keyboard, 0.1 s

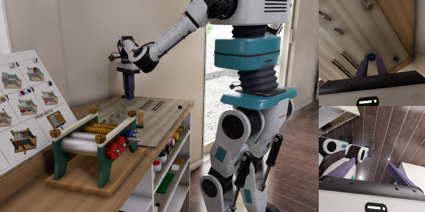R 490 559 1519, 9 94 -32, 70 16 69, 128. L -156 382 1413, 0 100 1, -67 -1 74, 27. Base. Camera 1175, -1 30 95, 100 2 0

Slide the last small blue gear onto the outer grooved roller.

L> a7 r16 s4 i2 q3 j1 x27
